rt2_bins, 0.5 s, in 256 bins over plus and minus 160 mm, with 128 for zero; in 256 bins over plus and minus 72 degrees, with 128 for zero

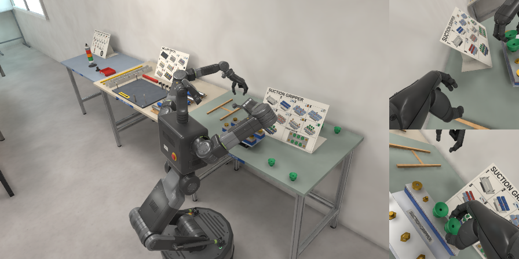R 506 -25 971, 1 -2 -100, 87 50 0, 32, tips 15 21 125, 26 68 126, 5 68 126, -10 43 56, -22 42 51. L 621 260 1042, 0 -1 -100, -70 71 -1, 47, tips 15 -16 124, 24 -77 125, 6 -77 125, -10 -41 66, -22 -40 59. Base. Camera -577 -1288 2066, 39 74 -55, 85 -52 -11

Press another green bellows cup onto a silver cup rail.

0 128 128 136 128 128 128 109 128 120 128 127 138 128 129 139 127 128 126 134 128 125 134 128 128 128 128 128 128 131 128 128 128 128 128 128 128 128 128 128 128 128 128 128 128 128 128 128
